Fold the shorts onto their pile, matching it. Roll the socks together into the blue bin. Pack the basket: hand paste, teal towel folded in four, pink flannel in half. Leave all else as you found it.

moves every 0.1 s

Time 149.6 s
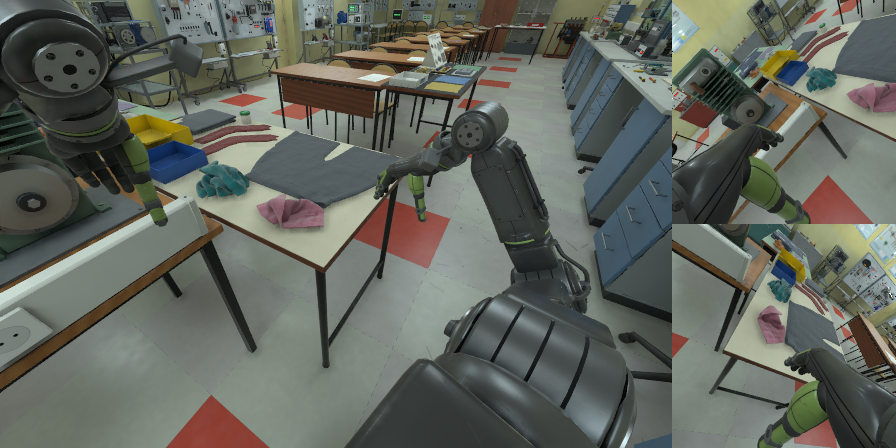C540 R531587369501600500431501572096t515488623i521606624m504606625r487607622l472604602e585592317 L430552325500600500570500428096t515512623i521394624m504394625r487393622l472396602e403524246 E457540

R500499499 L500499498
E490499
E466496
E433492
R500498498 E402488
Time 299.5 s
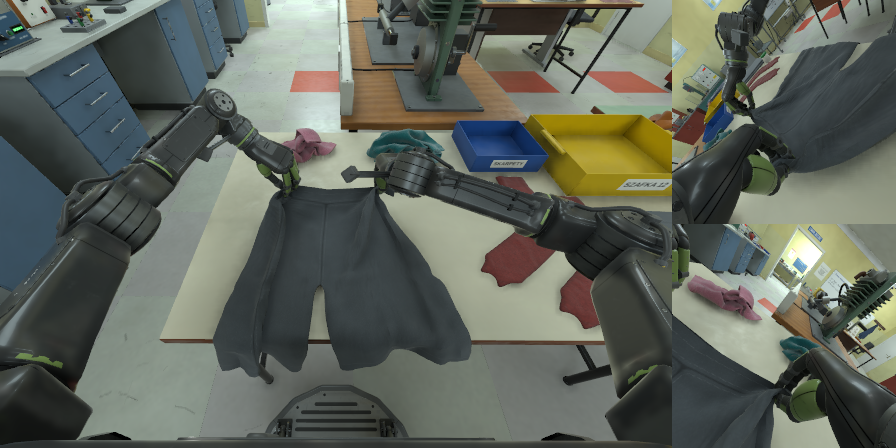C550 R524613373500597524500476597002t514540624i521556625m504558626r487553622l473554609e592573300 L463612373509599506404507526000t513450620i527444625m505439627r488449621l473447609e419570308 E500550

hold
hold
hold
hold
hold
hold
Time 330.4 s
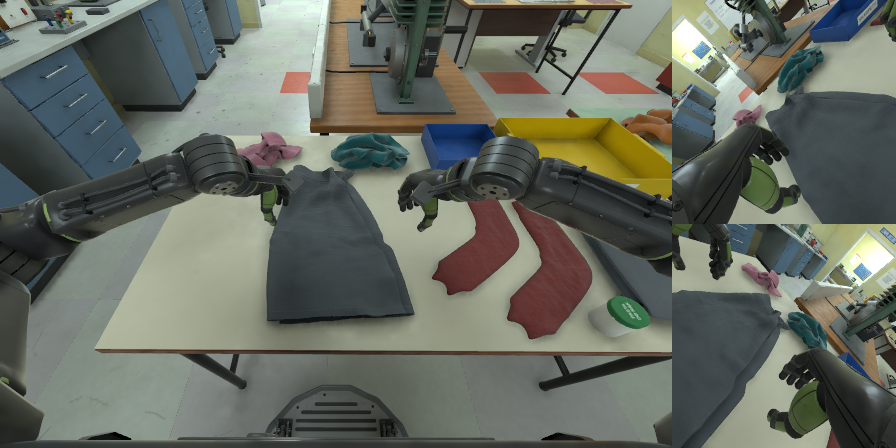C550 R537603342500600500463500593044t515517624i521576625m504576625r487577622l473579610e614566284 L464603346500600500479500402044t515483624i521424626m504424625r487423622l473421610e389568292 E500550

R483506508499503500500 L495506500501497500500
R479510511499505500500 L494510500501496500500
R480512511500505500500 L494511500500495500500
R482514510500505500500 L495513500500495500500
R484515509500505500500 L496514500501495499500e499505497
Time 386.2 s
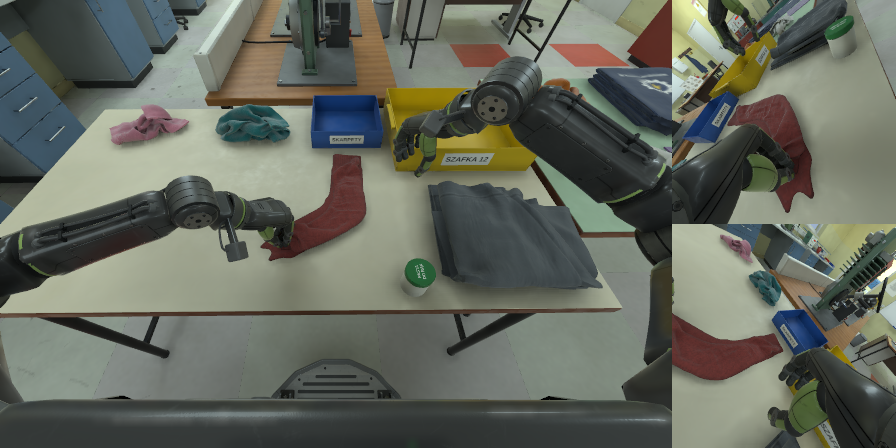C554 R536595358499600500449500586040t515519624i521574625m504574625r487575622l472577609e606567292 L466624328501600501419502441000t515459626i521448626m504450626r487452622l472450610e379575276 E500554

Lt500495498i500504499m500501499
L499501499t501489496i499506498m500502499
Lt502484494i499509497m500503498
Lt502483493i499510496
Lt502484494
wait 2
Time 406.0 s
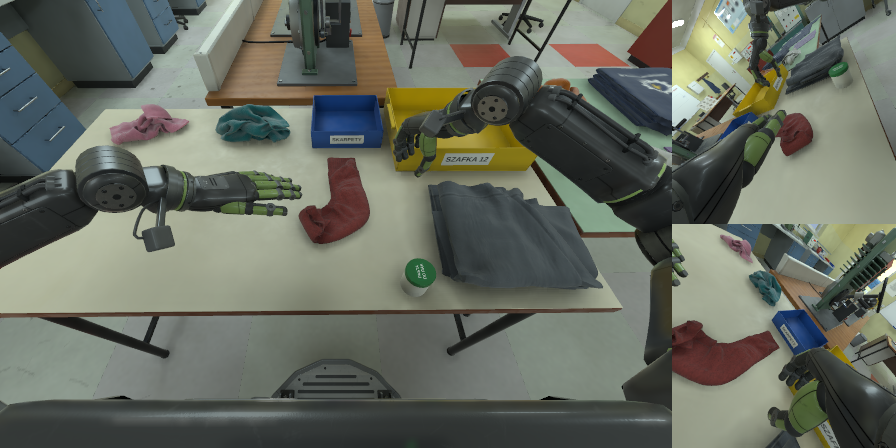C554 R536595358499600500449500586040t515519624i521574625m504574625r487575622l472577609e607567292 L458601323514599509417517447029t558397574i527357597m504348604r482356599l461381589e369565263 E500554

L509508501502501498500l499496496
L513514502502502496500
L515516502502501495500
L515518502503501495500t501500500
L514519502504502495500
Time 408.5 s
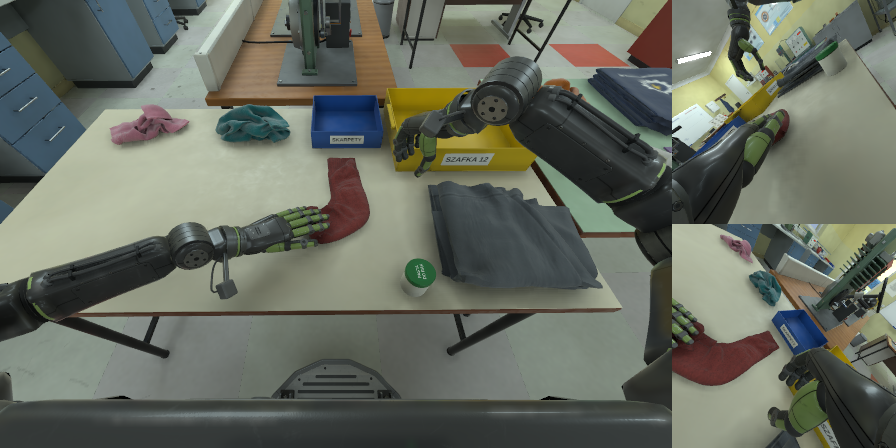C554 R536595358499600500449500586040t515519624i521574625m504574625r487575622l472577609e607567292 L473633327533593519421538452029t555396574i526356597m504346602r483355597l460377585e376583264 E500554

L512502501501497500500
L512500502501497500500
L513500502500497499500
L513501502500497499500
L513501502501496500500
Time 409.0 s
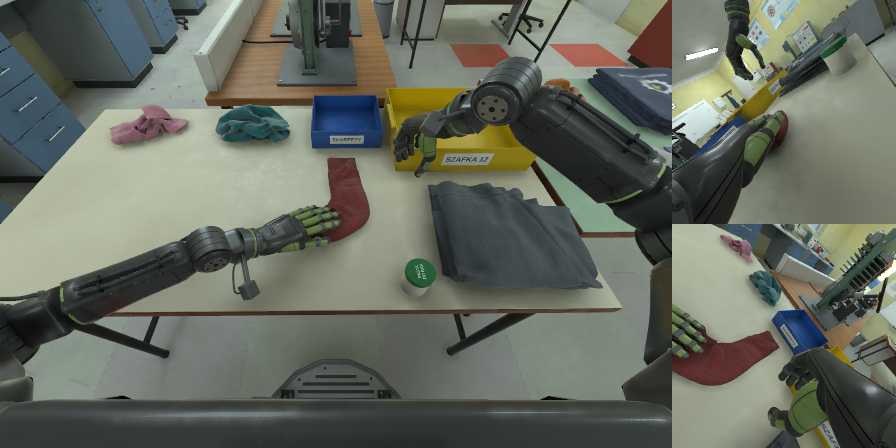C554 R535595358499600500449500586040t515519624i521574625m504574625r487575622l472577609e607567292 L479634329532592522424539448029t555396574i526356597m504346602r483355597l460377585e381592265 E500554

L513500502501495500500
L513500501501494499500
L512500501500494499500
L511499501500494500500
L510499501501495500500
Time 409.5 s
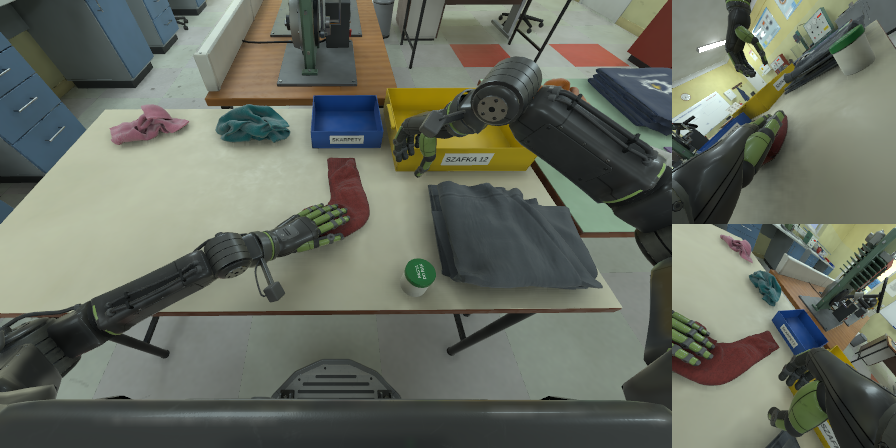C554 R535595358499600500449500586040t515519624i521574625m504574625r487575622l472577609e606567292 L486634330530592526430540440029t555396574i526356597m504346602r483355597l460377585e389602264 E500554

L507499500501497500500
hold
hold
hold
hold
L496490498
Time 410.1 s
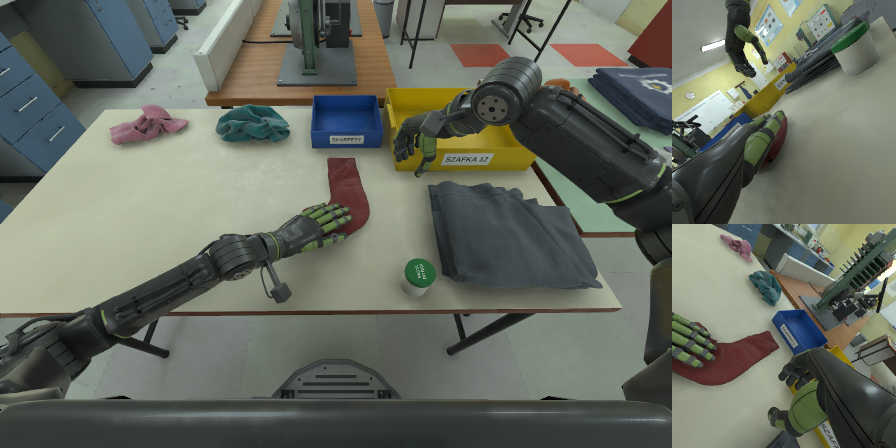C554 R535595358499600500449500586040t515519624i521574625m504574625r487575622l472577609e606567292 L487634330530592526431540439029t555396574i526356597m504346602r483355597l460377585e391605263 E500554

L493481496
L489480495500502500500
L485486493499504501500
L480490492499506502500
L476492492499507502500
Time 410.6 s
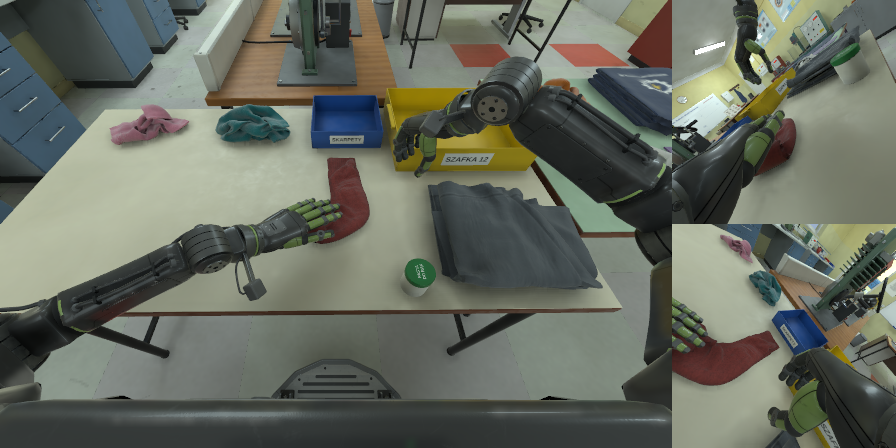C554 R535595358499600500449500586040t515519624i521574625m504574625r487575622l472577609e606567292 L479626327530593524427538444029t555396574i526356597m504346602r483355597l460377585e383595263 E500554

L473493492498506502500
L470494491498506502500
L470496490499506501500
L472498491499505501500
L482499494
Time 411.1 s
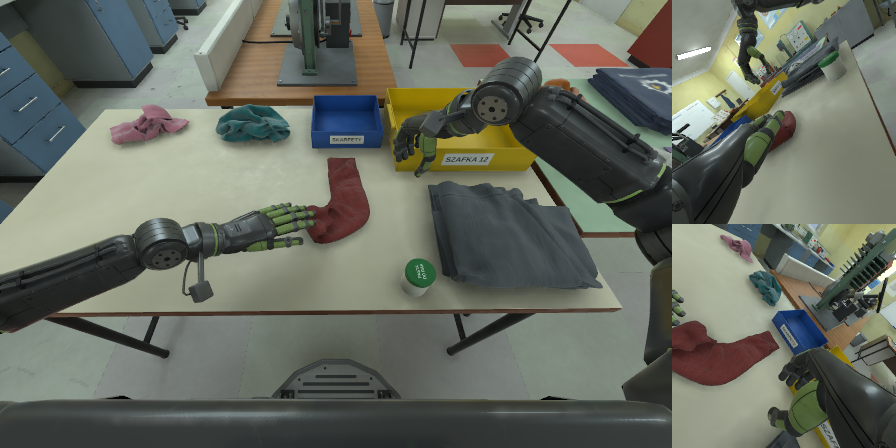C554 R536595358499600500449500586040t515519624i521574625m504574625r487575622l472577609e607567292 L464625323529594519420535451029t555396574i526356597m504346602r483355597l460377585e371578258 E500554

L494499498
hold
hold
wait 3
L501499498
hold
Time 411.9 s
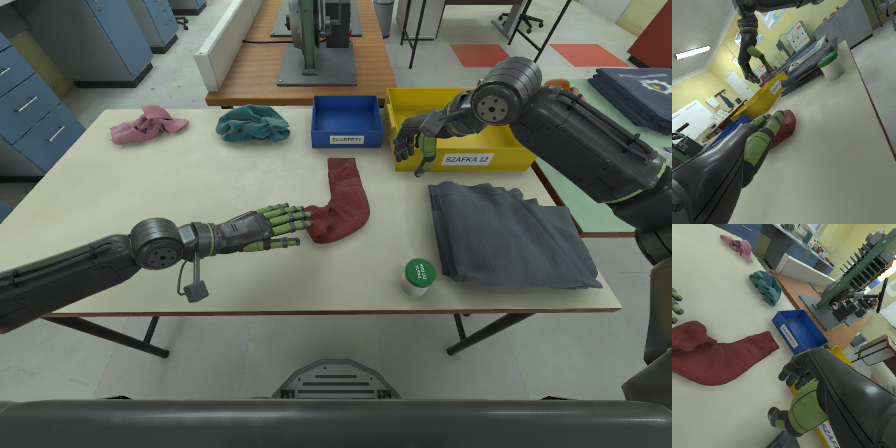C554 R536595358499600500449500586040t515519624i521574625m504574625r487575622l472577609e607567292 L463625322529594518420534451029t555396574i526356597m504346602r483355597l460377585e371576257 E500554

hold
hold
L508491506500500499500
L516483513501500498500
L520478518502499498500
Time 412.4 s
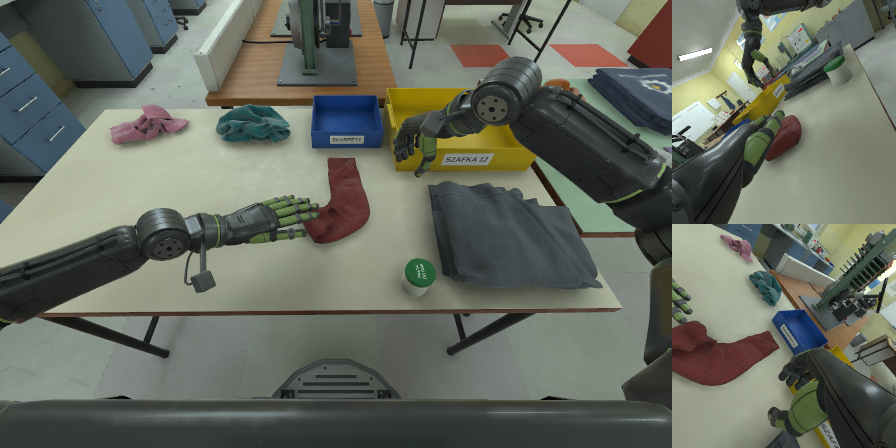C554 R536595358500600500449500586040t515519624i521574625m504574625r487575622l472577609e607567292 L468620326531593519421536451029t555396574i526357597m504346602r483355597l460377585e372578260 E500554

L522477519502499498500
L523476519502499497500e514507524
L522476519502499497500
L520478517502499498500
L518481515501499498500
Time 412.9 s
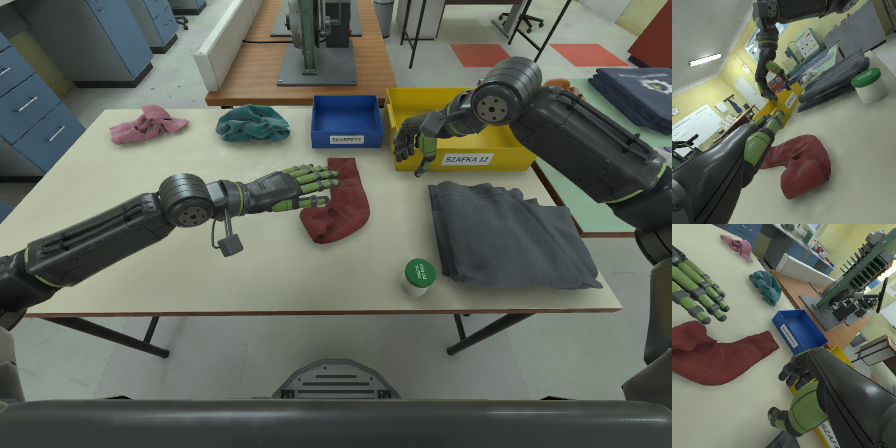C554 R535595358499600500449500586040t515519624i521574625m504574625r487575622l472577609e607567292 L479608336534591522423541450029t555396574i526357597m504346602r483355597l460377585e380582272 E500554

L511488509501499499500
hold
hold
hold
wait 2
Lt504502501i500502502m500501501
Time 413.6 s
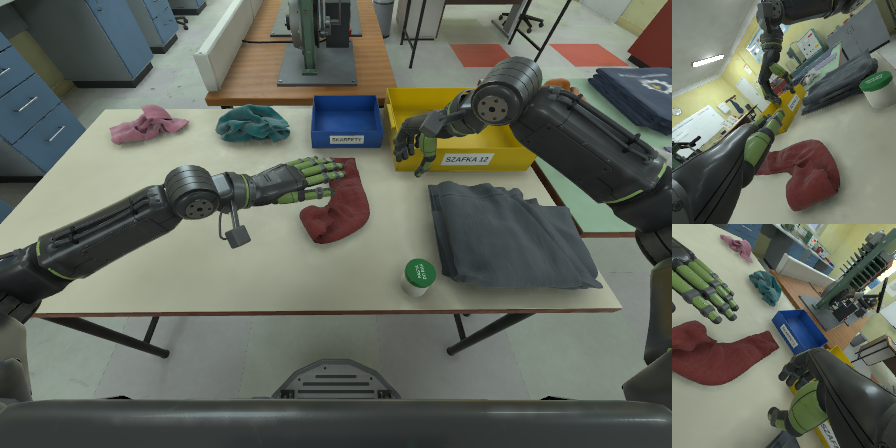C554 R536595358499600500449500586040t515519624i521574625m504574625r487575622l472577609e607567292 L481606338535591523424542450029t555396574i526357597m504346602r483355597l460377585e382583275 E500554

Lt517517510i498510510m500507506r500502503
Lt522546529i496522519m500519515r502511511l502503504
Lt502574543i495529522m500532519r503517515l505507508
Lt461591542i496528517m499533516r504530519l509514513
Lt444576524m500529509r503527514l509515513
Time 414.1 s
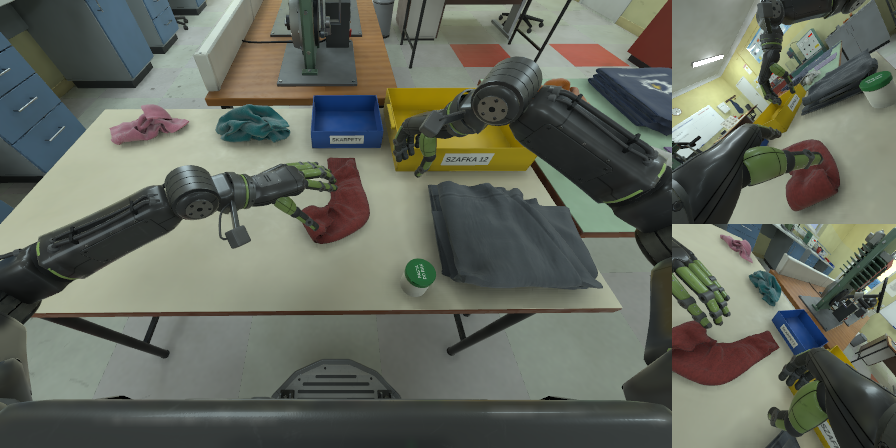C554 R535595358499600500449500586040t515519624i521574625m504574625r487575622l472577609e607567292 L481606338535591523424542450078t554479623i521390623m504382623r486379616l467387596e382583275 E500554

hold
Lt478522497r501509503l503505504
Lt493509498l502503502
L500500499t493488500i500510500m500512500r500514501l502510506
L500502499t494484501m500513500
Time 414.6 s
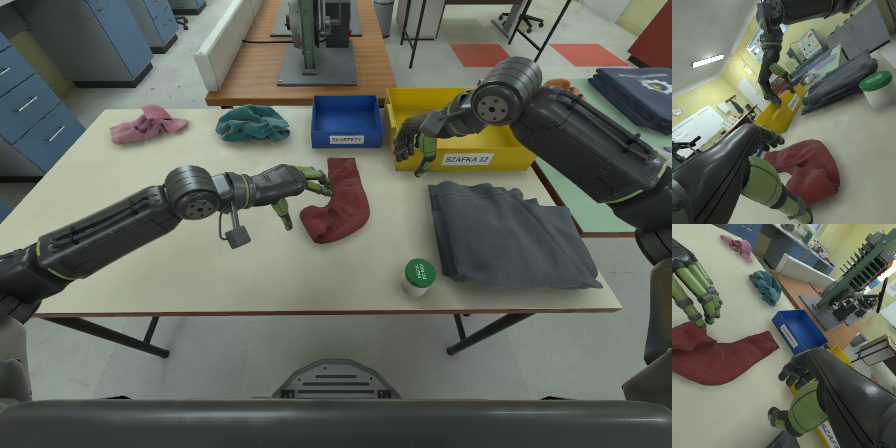C554 R535595358499600500449500586040t515519624i521574625m504574625r487575622l472577609e607567292 L481607338535591523424542450091t517507624i520403626m504399625r487399622l472400604e382583275 E500554

L500505499t496487501m500513500r500512500
L500505499t499494500i501509499m500513500r500511500l500507503
L500506499t500495499i501511500m500512500r500512500l500508503
L500506499t500499498i500511500m500512500r500512500l500508502
L500506499t500493499i500505500m500505500r500505500l500508501
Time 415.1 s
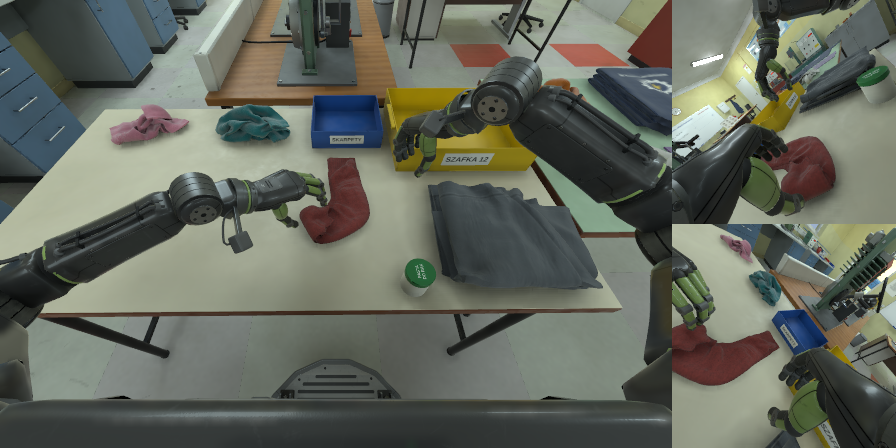C554 R535595358499600500449500586040t515519624i521574625m504574625r487575622l472577609e607567292 L481610338535591523424542450060t515494625i521419625m504418625r487417622l473412609e382584275 E500554

L500507499t500501500i500501500m499500500r500504500l500507500
L500507499t500495500i500503500m500501500
L500506499500500499500i500502500m500502500
L500506499
L499507499t500496500
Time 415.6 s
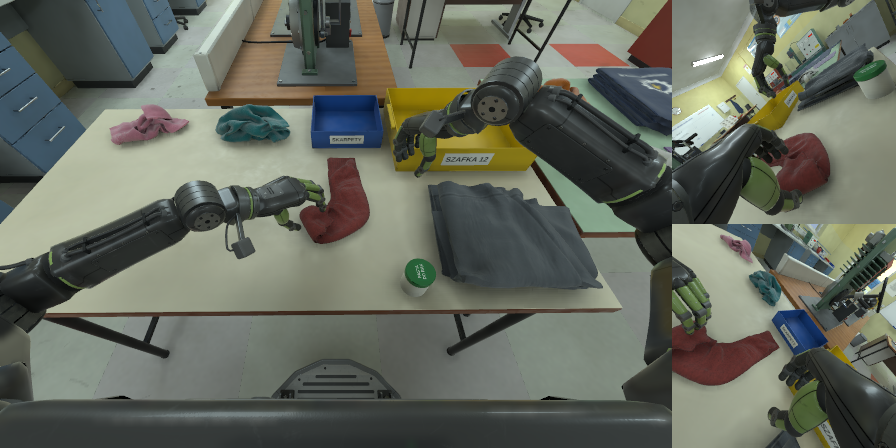C554 R535595358499600500449500586040t515519624i521574625m504574625r487575622l472577609e607567292 L481614338536591523424542450053t515489625i521421625m504420625r487420622l472418609e383586274 E500554

L499507499t500496500i500502500m500501500
L500506499t500489499i500506500m500503500
L500506499t500499500i500499500m499500500
L500506499m500499500
L500505499i500496500
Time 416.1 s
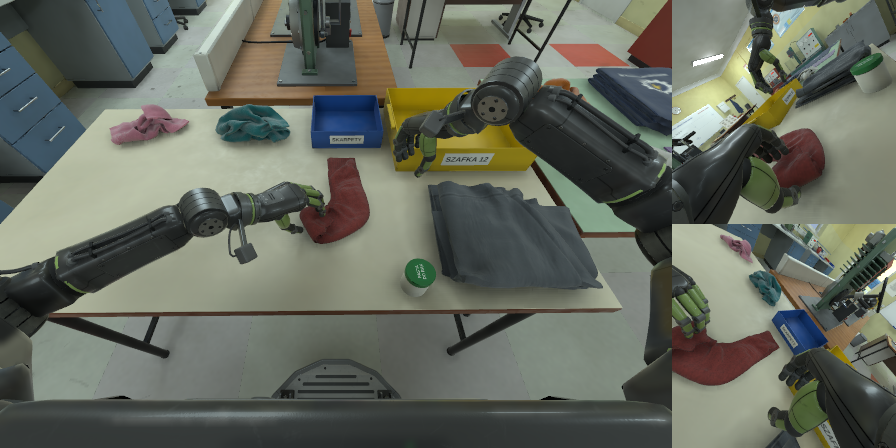C554 R535595358499600500449500586040t515519624i521574625m504574625r487575622l472577609e607567292 L481618338536591523424542450048t515484625i521421625m504421625r487420622l472418609e383587273 E500554

L500504499
L500503499
hold
L500500499
hold
hold
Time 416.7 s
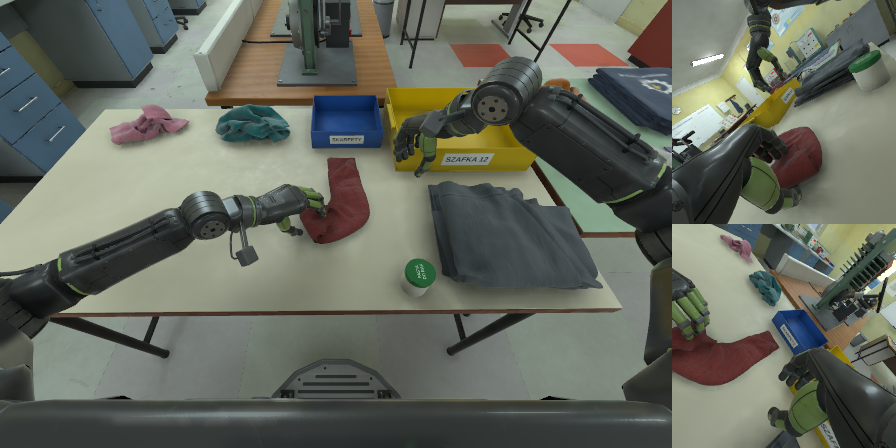C554 R535595358499600500449500586040t515519624i521574625m504574625r487575622l472577609e607567292 L481620338536591523424542450050t515485625i521421625m504420625r487420622l472418609e383588272 E500554

L503501498
L506503497
L505502497
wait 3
L500500499
L500501499
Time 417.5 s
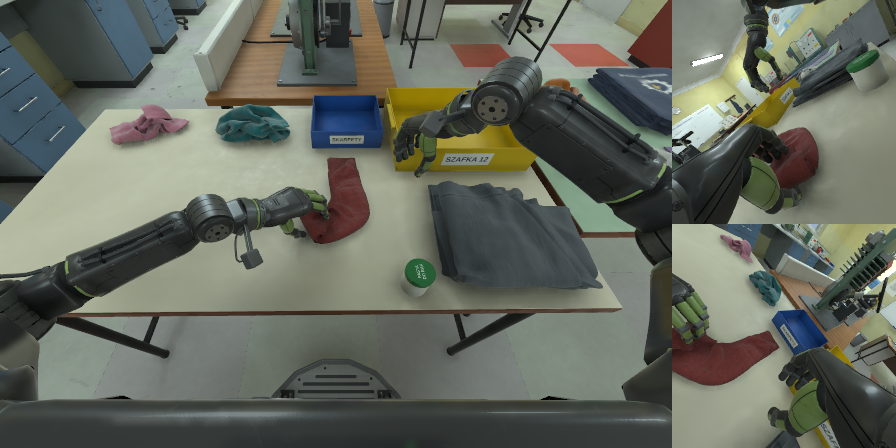C554 R535595358499600500449500586040t515519624i521574625m504574625r487575622l472577609e607567292 L483621338536591523424543450050t515485625i521421625m504420625r487420622l472418609e384590273 E500554

L500502499
L500499499
hold
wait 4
L500500500t500497499i500501500r500503500l500502500
L501500500t500492499i500504500m500502500r500506500l500505500
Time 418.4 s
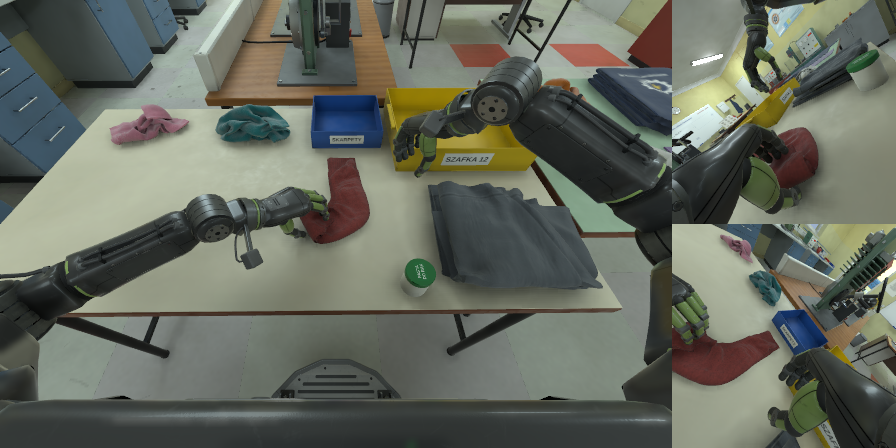C554 R535595358499600500449500586040t515519624i521574625m504574625r487575622l472577609e606567292 L483621338536591523424542450049t515485625i521421625m504420625r487420622l472418609e384590273 E500554

L501500500t501487498i500507499m500503499r500505500
L501500500t501488498m500504499r500505500l500505500
L501501500t501486498i500508499m500505500r500504500l500504500
Lt500489498i500507499m500505500r500504500l500504500
L501500499t500491498i500507499m500505500r500504500l500504500
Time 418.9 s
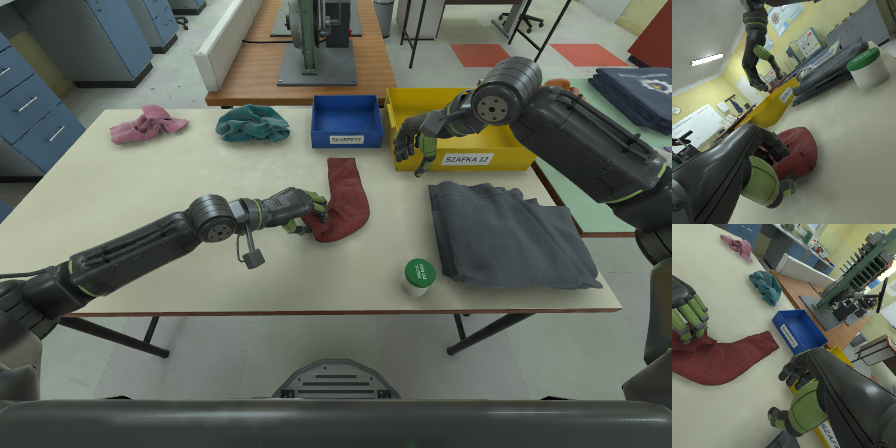C554 R535595358499600500449500586040t515519624i521574625m504574625r487575622l472577609e607567292 L483622338536591523424542450023t516467622i521431624m504426625r487428622l472426609e385590273 E500554

L501500499t500493498i500506499m500506499r500505500l500505500
L501500500t500495499i500505500r500505500l500505500
L501500500t500496500i500504500m500505500r500504500l500504500
L501500500t500496500i500504500r500504500l500503500
L501500500t500495499i500504499m500504500r500504500l500504500
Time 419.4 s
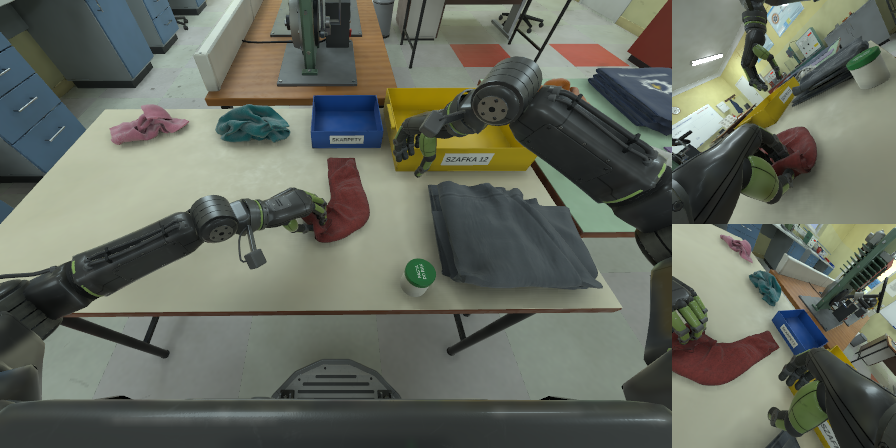C554 R535595358499600500449500586040t515519624i521574625m504574625r487575622l472577609e607567292 L484622338536591523424542450011t516461621i521437624m504433624r487434622l472432609e385591273 E500554

L501500500t500494498i500505499m500504499r500504500l500504500
L501501500i499505499m500504499r500503500l500504500
Lr500502500
L501500499t500494499i500505499m500503500r500502500
L501500499501499501500i500506499l501501500
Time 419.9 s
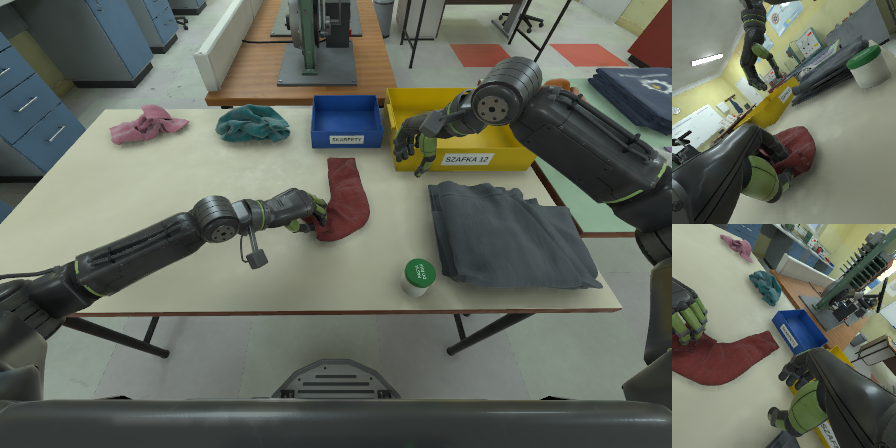C554 R535595358499600500449500586040t515519624i521574625m504574625r487575622l472577609e607567292 L484623339536591523424542450007t516460621i520438624m504436624r487439622l472437609e386591273 E500554

Lt500493498r500502500
L500499499500500500500t500492497i500507498m500504499r500502500l500502500
Li500508498r500503500l500503500
Lm500504499
hold
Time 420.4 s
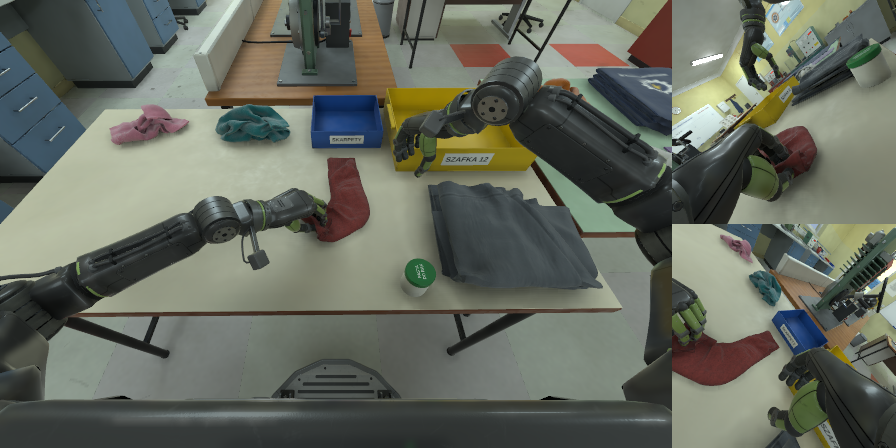C554 R535595358499600500449500586040t515519624i521574625m504574625r487575622l472577609e606567292 L484623339535591524424542450006t516459622i521439625m504438625r487442622l472441609e386592273 E500554

Lt500491497
Lm500504499
hold
Li499508498r500502499l500501500
hold
Lt500490497
Li500509497m500504499
Ll500501500
Lt500489496m500505499r500502500
L500498500498500502500l500501500
L501494501496499506500i499510497l500501500
L503492501494499510500
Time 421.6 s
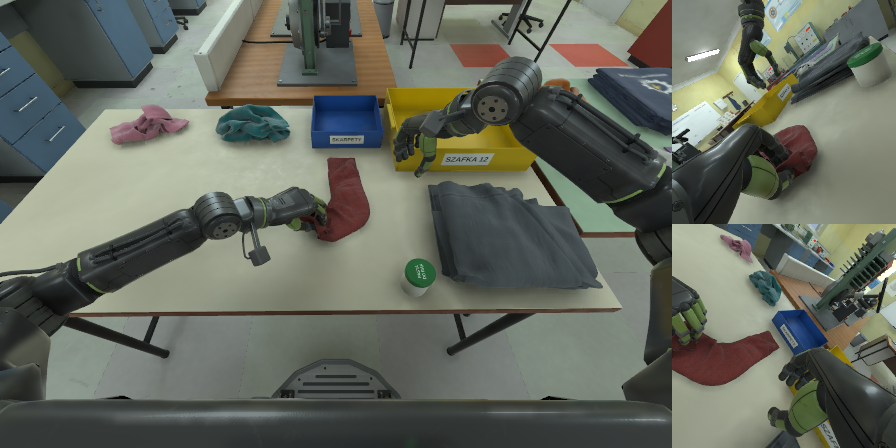C554 R536595358499600500449500586040t515519624i521574625m504574625r487575622l472577609e607567292 L484622339531593521423538448005t516459623i521440625m504440625r487444622l472443609e387591275 E500554

L504490501492498511500t500488496
L503490501491498512500
L503491501491498513500m501504498r500501500l500501500
L504492502491498513500i500510497m501505498
L505493502491498513500t501487495
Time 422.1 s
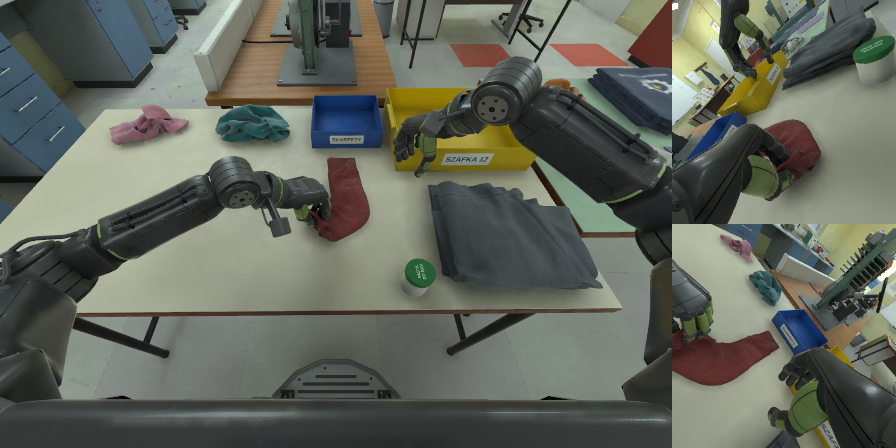C554 R535595357499600500449500586040t515519624i521574625m504574625r487575622l472577609e606567292 L485618339509599506420510441005t516460623i520440625m504440625r487445622l472444609e395586288 E500554

L505494502490498514500r500501500
L505495503490498514500
L505496503489497513500i500510497
L506497504489497514500
L506498504489497514500l500501500
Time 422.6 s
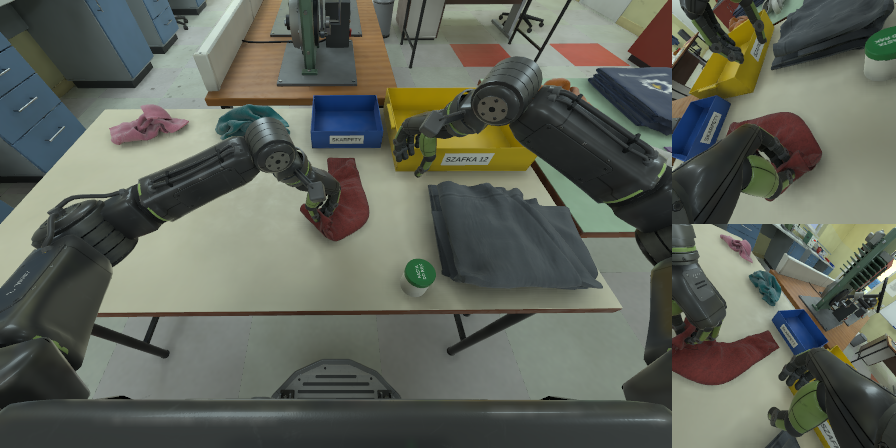C554 R535595357499600500449500586040t515519624i521574625m504574625r487575622l472577609e606566292 L487616340483597485424478439004t517460623i521441626m504441625r487446622l472444609e409579301 E500554

L507498504489497514500t500486495r501501500
L507498504489497514500
L507499505489497514500
L506500505489497513500t500485494m500505498r500501500
L506501504489496512500
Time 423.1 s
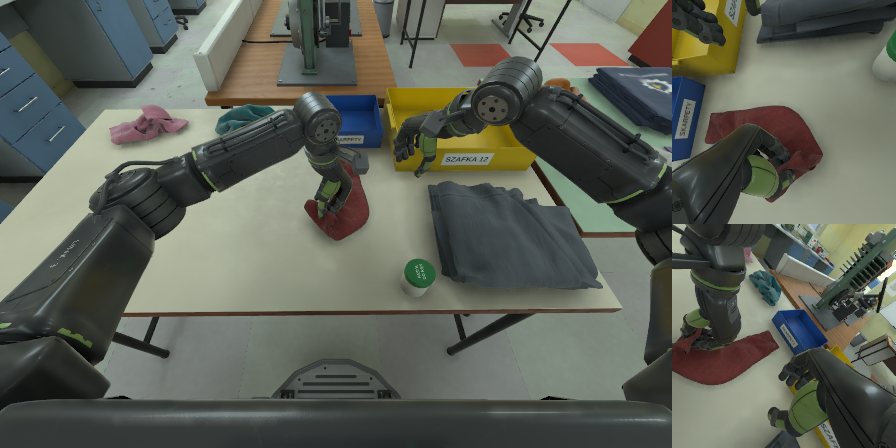C554 R535595357499600500449500586040t515519624i521574625m504574625r487575622l472577609e606566292 L490616342461585463437447443004t517461624i521442625m504442625r488446622l472445609e427573310 E500554

L506503504489496512500i499510497
L506504505490497512500m500504499
L506505505490497511500
L505506504490497510500
L504507504491497510500m500505498r500501500l500501500e542487498
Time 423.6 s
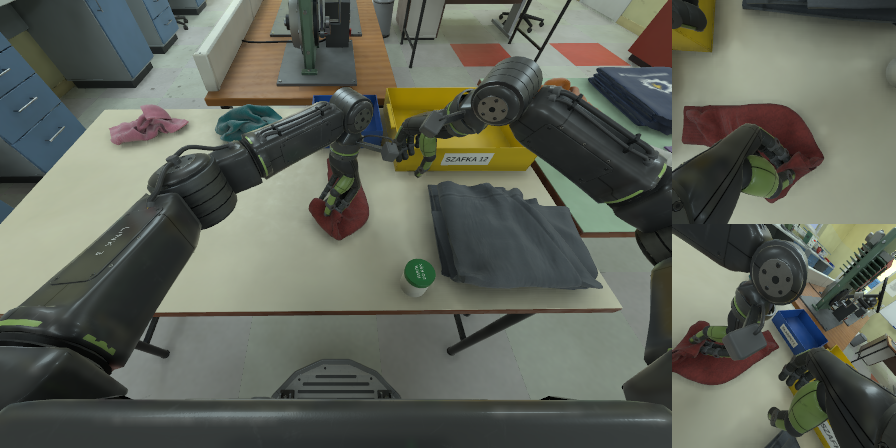C554 R535595357499600500449500586040t515519624i521574625m504574625r487575622l472577609e606566292 L493617345448565445455424453004t516461624i521442626m504442625r488447622l472445609e448568312 E500554

L504507505492497509500t501484494e549485496
L503503504494498506500e542491492
L501501500497499503500
hold
L497499499
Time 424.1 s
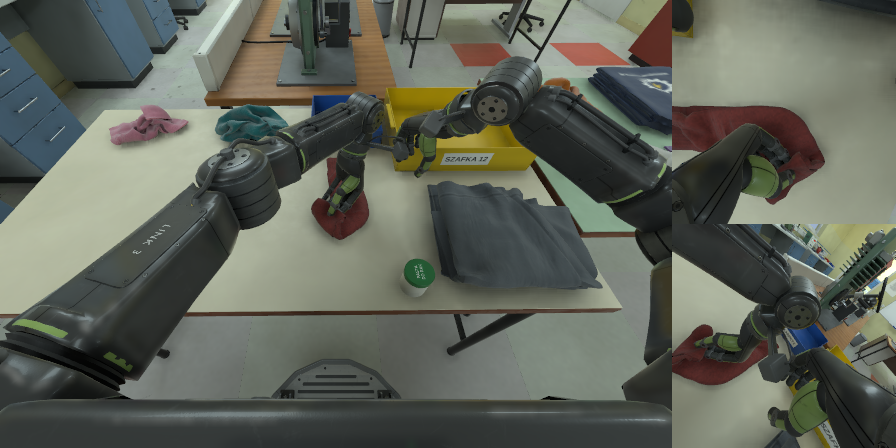C554 R535595357499600500449500586040t515519624i521574625m504574625r487575622l472577609e606566292 L494619346444554437464416460004t516461624i521442626m504443625r488447622l472446609e464564310 E500554

hold
hold
hold
L498499498
hold
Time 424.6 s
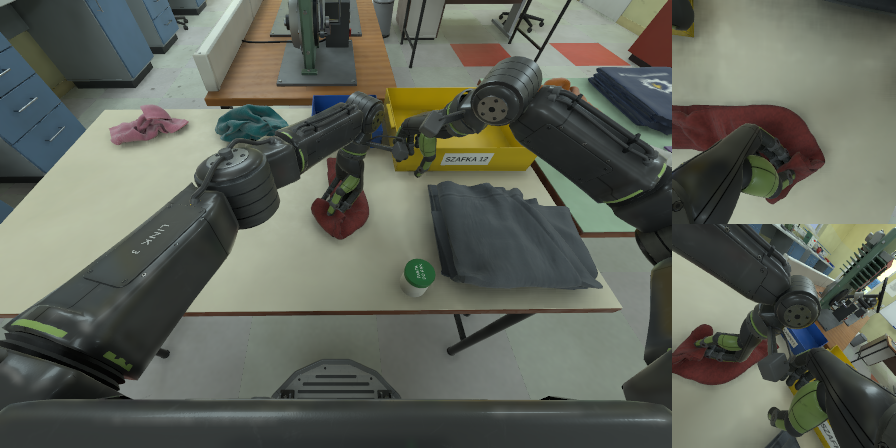C554 R535595357499600500449500586040t515519624i521574625m504574625r487575622l472577609e606566292 L494619346444554437464416460004t516461624i521442626m504443625r488447622l472446609e463564310 E500554

hold
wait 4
Lt500486495i499509497m500503499r500499500l500499500
L499498499t500495498i500503499m500499500r500495500l500494500
Lt499506500i500496499m500495500r500490500l500492500
Lt499509500i500494499m500494500r500489500l500490500
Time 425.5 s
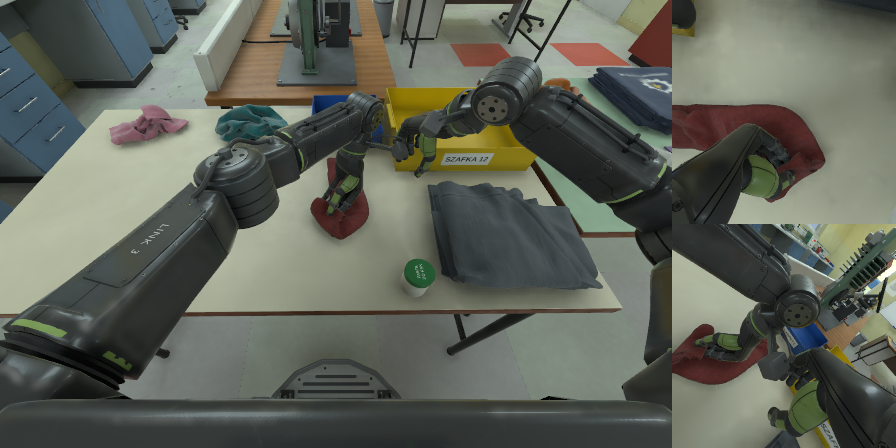C554 R535595357499600500449500586040t515519624i521574625m504574625r487575622l472577609e606566292 L494619346444554437464416460007t516462624i521441626m504441625r488443622l472441609e463564310 E500554

Lt499510500i500493500m500494500l500492500
Li500496500m500494500l501495500
Lt500502501m500495501
Lm500495501
Lt500499500
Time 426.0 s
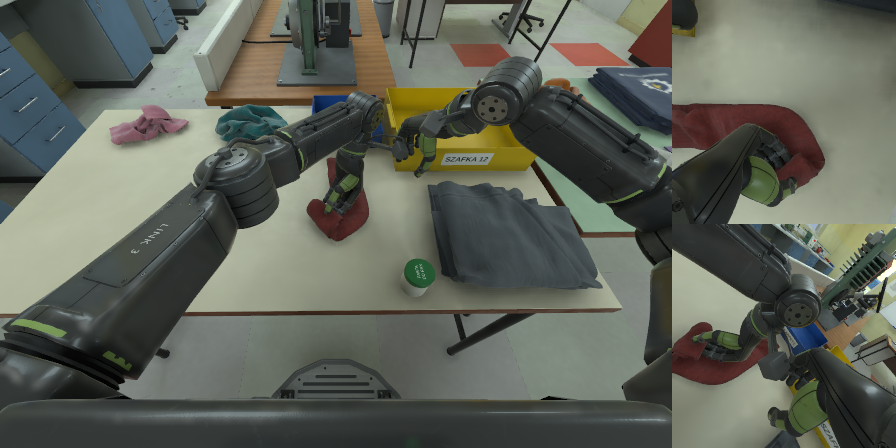C554 R535595357499600500449500586040t515519624i521574625m504574625r487575622l472577609e606566292 L494619346444554437464416460020t515472625i521435625m504437624r488435622l473433609e463564310 E500554

L499499498m500495502
hold
L498498498m500495502
Le500496501
hold
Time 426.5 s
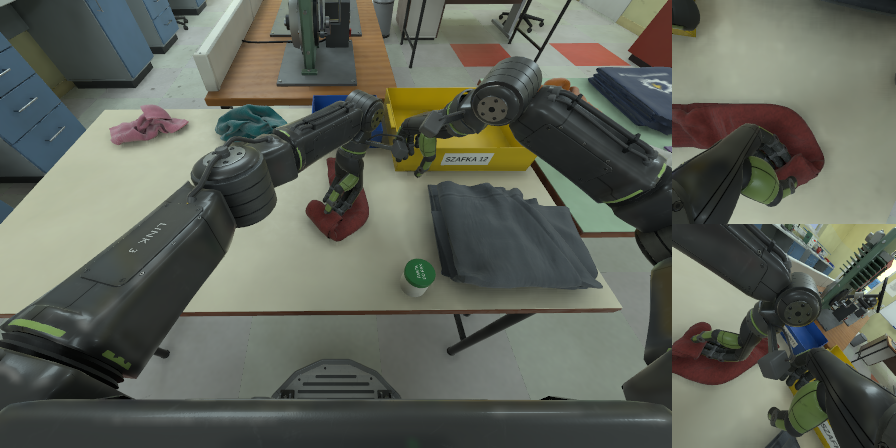C554 R535595357499600500449500586040t515519624i521574625m504574625r487575622l472577609e606566292 L494618346444554437464416460021t515471624i521435625m504435626r488435622l473433609e463563311 E500554

hold
hold
hold
Lm500498500
hold
L503499503502499498500t500502500i500498500m500496500r500498500l500498500
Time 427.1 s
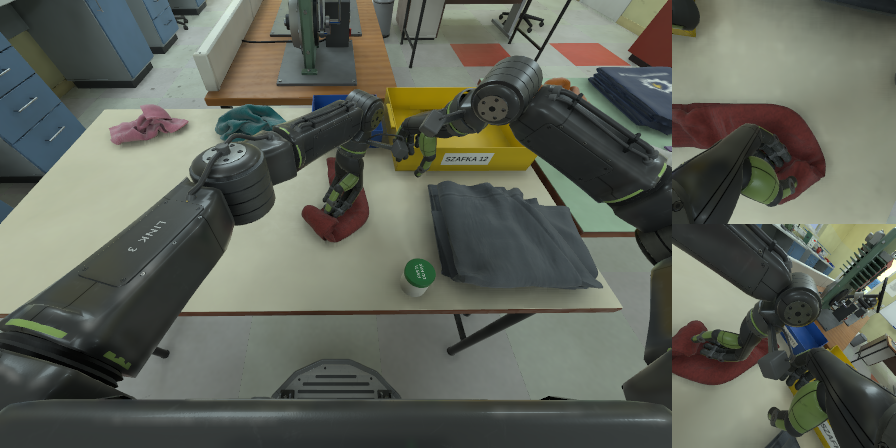C554 R535595357499600500449500586040t515519624i521574625m504574625r487575622l472577609e606566292 L494618346444554437464416460021t515471624i521435625m504435625r488435622l473433609e462563311 E500554

L508497509506497495500
L511493512509496493500t500503500m500494500r500497500l500497500
L510490512511496491500m500495500
L506486508512497490500t500505500i500495500m500495500r500495500l500495500
L502482503512497490500m500498500
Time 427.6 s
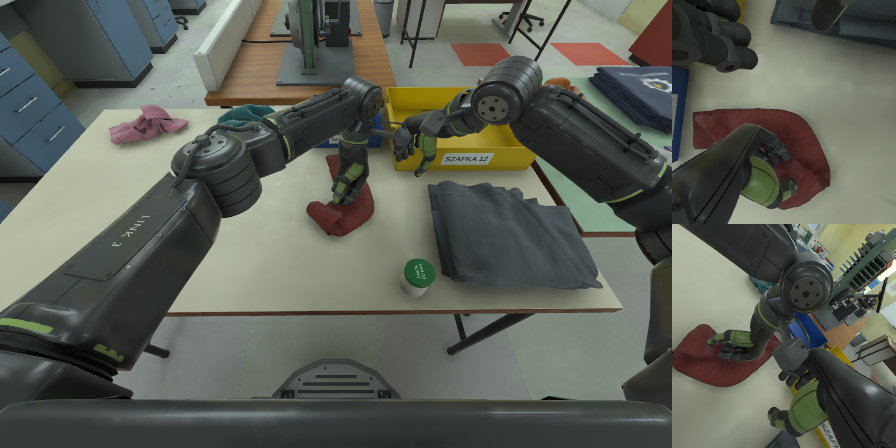C554 R535595357499600500449500586040t515519624i521574625m504574625r487575622l472577609e606566292 L499615352456571445456429444029t515474624i521433625m504428625r488431622l473430609e455561313 E500554

L497479499513498489500m500501500
L493476496513499489500m500501500
L489475494513500489500m500501500l500499500
L486475493514500489500e452495496
L483477492513500489500t500503500i500497500m500497500r500497500l500496500e455496494
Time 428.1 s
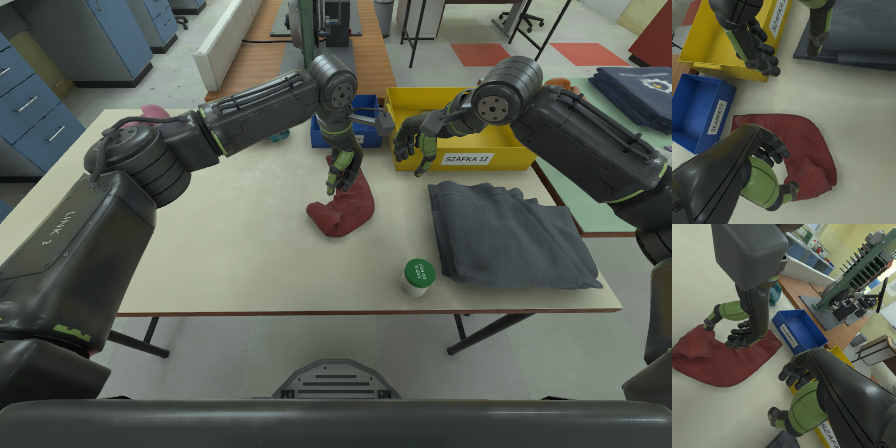C554 R535595357499600500449500586040t515519624i521574625m504574625r487575622l472577609e606566292 L496604351473590465446456429034t515478624i521429625m504429625r488428622l473426609e430559313 E500554

L482481492511500491500l500497500e461498492
L480485492508500493500e464499490
L477486493507500494500
L473486493507500494500
L470488493507500494500
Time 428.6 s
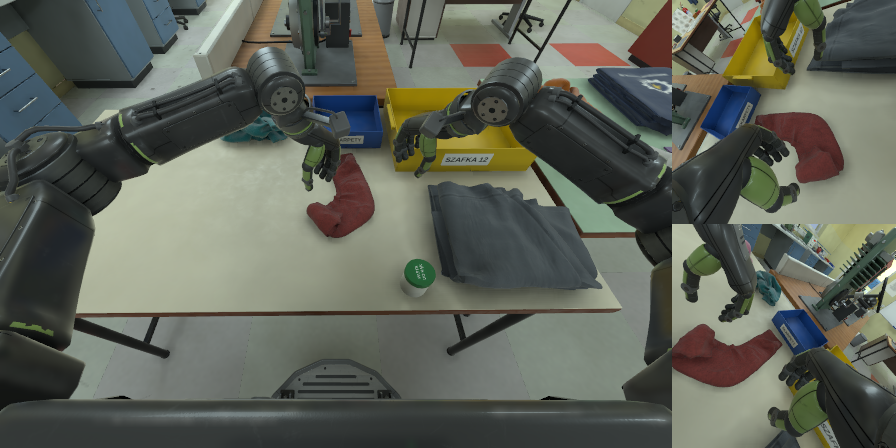C554 R535595357499600500449500586040t515519624i521574625m504574625r487575622l472577609e606567292 L485596348486597481441477423040t515480624i521426625m504426625r487425622l473423609e409558307 E500554

L468489493507500494500
L466490494507500495500
L466492494506501495500
L465493493506501495500
L465495493506500496500
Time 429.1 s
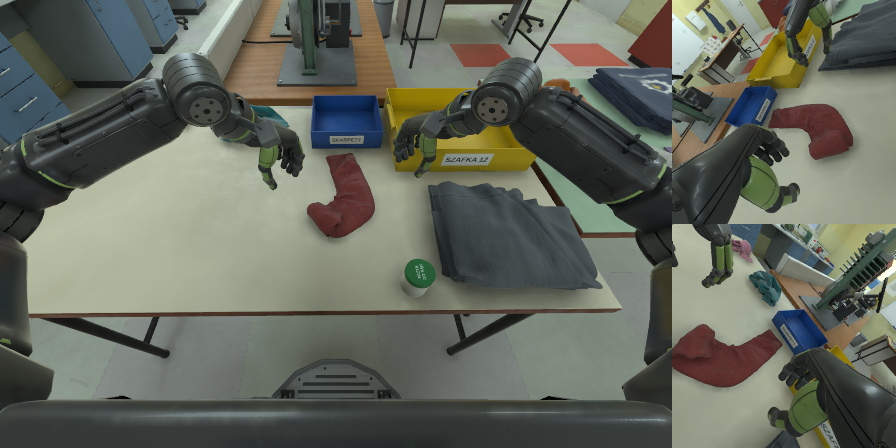C554 R535595357499600500449500586040t515519624i521574625m504574625r487575622l472577609e607567292 L468592345496600495439493421040t515480624i521426625m504426625r487425622l473423609e389560293 E500554

L466497494505500496500
L474497496504500497500
L488498497
hold
hold
